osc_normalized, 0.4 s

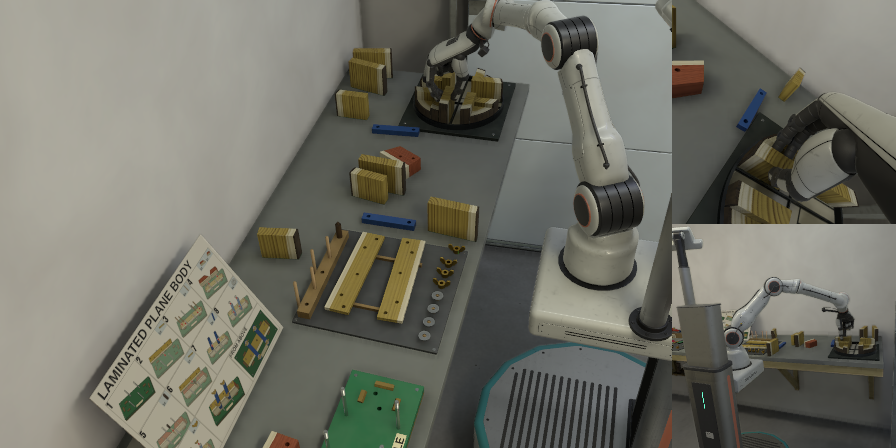R 544 -551 958, -1 0 -100, 100 0 -1, 21, tips 21 45 176, 34 87 178, 9 87 178, -15 61 79, -31 60 72. Base. Camera 147 1249 2164, 30 -67 -68, -94 -32 -9

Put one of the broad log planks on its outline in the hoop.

[0.000, 0.000, 0.000, 0.000, 0.000, 0.000, 0.60, -0.007, -0.090, 0.020, 0.007, 0.051, 0.007, 0.006, 0.051, 0.014, 0.000, 0.000, 0.000, -0.007, 0.006, 0.004, 0.000, 0.000, 0.000]
